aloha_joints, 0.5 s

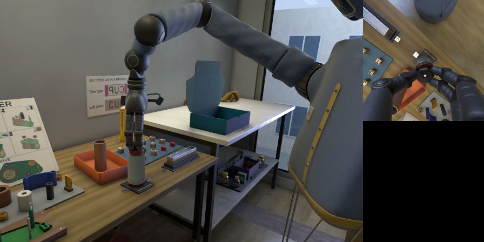R joints 121 20 -113 108 -69 23 78, 702 -3 158, 0 0 -100, -15 99 0, 26, tips 0 -23 175, 15 27 177, -15 24 177. Torso joints 477. Camera 460 765 438, 12 -96 -25, -99 -14 5
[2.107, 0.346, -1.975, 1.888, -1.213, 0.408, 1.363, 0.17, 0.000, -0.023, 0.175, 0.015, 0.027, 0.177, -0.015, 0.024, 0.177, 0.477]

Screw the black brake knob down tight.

[2.051, 0.365, -1.896, 1.889, -1.290, 0.379, 2.309, 0.07, 0.000, 0.006, 0.162, 0.015, 0.006, 0.169, -0.015, -0.001, 0.168, 0.478]
